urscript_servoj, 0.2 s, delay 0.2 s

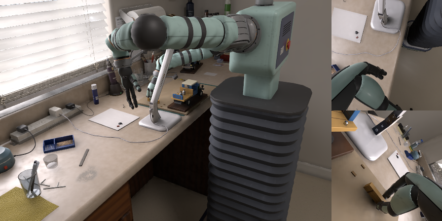R joints 52 20 -57 61 92 -55 -40, 522 -4 28, 19 -1 -98, 8 100 1, 0, tips 13 30 105, 14 46 106, 5 37 60. L joints 68 89 -76 113 134 -114 46, 300 399 231, -71 41 -57, -49 29 82, 81, tips 13 10 103, 18 -89 104, 3 -90 105. Torso joints 408. Base. Camera -273 1112 612, 49 -76 -43, -85 -52 -4
servoj([0.9117, 0.3517, -0.9985, 1.0639, 1.6013, -0.9575, -0.7044]) # right
rq_move(255) # right
set_thumb([0.013, 0.030, 0.105]) # right
set_index([0.014, 0.046, 0.106]) # right
set_middle([0.005, 0.037, 0.060]) # right
servoj([1.1814, 1.5519, -1.3180, 1.9680, 2.3462, -1.9886, 0.7960]) # left
rq_move(0) # left
set_thumb([0.013, 0.010, 0.103]) # left
set_index([0.018, -0.089, 0.104]) # left
set_middle([0.003, -0.090, 0.105]) # left
set_torso([0.408])
set_base([0.000, 0.000, 0.0000])

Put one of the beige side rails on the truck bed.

servoj([0.8974, 0.4103, -1.0284, 1.2112, 1.4356, -0.9029, -0.4216]) # right
set_thumb([0.014, 0.041, 0.101]) # right
set_index([0.016, 0.035, 0.102]) # right
set_middle([0.005, 0.037, 0.057]) # right
servoj([1.1818, 1.5527, -1.3179, 1.9700, 2.3462, -1.9884, 0.7972]) # left
set_base([0.000, 0.000, -0.0001])
